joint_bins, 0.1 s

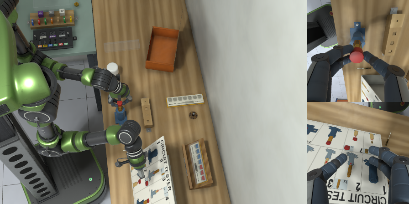R joints 30 -11 132 145 99 50, 320 -431 1098, 0 0 -100, 5 100 0, 42, tips 0 -30 145, 12 29 147, -12 29 146. L joints -48 1 106 -15 -70 -158, 403 -92 1016, -1 1 -100, 90 -44 -1, 17, tips 0 17 145, 12 -17 146, -12 -17 146. Torso joints 808. Camera 96 -885 2705, 24 38 -89, 89 -46 4

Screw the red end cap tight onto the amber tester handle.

128 128 128 128 128 128 84 128 128 128 128 128 128 128 128 128 128 128 128 128 128 128 4 128 128 128 128 128 128 128 128 128 128
